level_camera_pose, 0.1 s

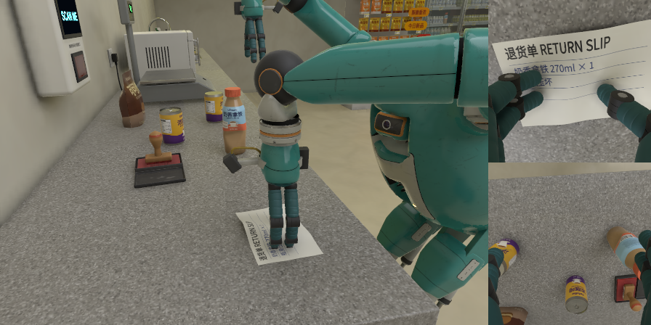R 20 91 977, 0 100 0, 18 0 -98, 126, tips 0 -75 146, 12 74 147, -12 74 147. L 46 309 459, -1 100 -1, -5 1 100, 53, tips 0 36 145, 12 -35 146, -12 -34 146. Camera 325, -1 39 92, 100 3 0
R505523494500600500518500402126t500500500i500500500m500500500 L511577365499600499495501600053t500500500i500500500m500500500

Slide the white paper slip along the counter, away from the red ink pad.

L512578364500600499495501600055t500499500i500499501m500495501
